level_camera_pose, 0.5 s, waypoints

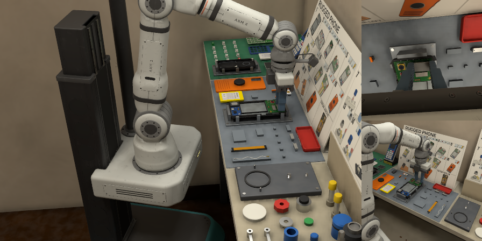R 250 882 1418, -2 100 0, 3 0 -100, 27. Camera 930, -3 55 84, 100 6 0
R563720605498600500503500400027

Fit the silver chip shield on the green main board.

R562723605499600500504500400019
